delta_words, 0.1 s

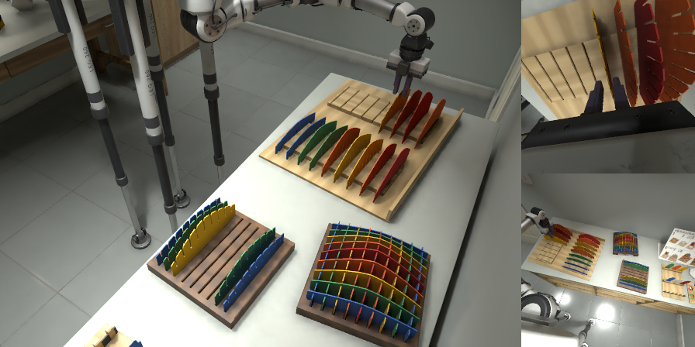R 445 695 1102, 1 100 0, 79 -1 -61, 18. Base. Camera 1631, 0 69 72, 100 -1 0

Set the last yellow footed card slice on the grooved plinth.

R down 2 away 1 B500500500
